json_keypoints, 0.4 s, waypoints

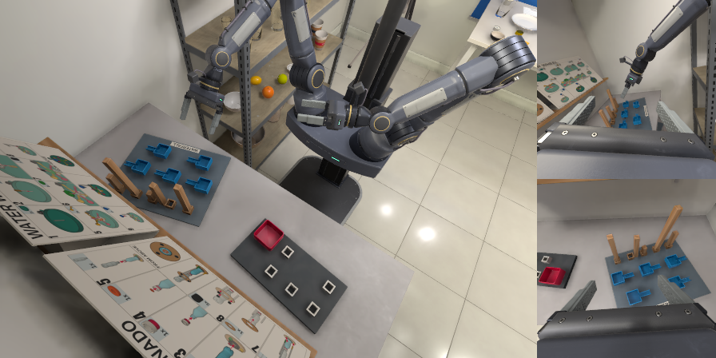R 515 -343 288, 67 9 -74, 13 -99 0, 110. L 334 -50 404, 44 -89 -7, -84 -39 -39, 110. Base. Camera 898 229 1021, -43 -29 -86, -62 78 4
{"right": {"points": [435.0, -354.1, 376.9, 506.8, -279.0, 288.4, 524.1, -407.8, 288.5]}, "left": {"points": [280.6, 57.3, 412.4, 279.7, -74.9, 378.8, 388.4, -24.7, 429.3]}, "base": [0.0, 0.0, 0.000]}

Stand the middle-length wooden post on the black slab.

{"right": {"points": [437.1, -356.1, 375.6, 508.6, -280.8, 287.1, 526.1, -409.7, 287.0]}, "left": {"points": [282.7, 55.2, 411.8, 281.7, -77.1, 378.1, 390.4, -26.9, 428.7]}, "base": [73.4, -65.2, 0.060]}
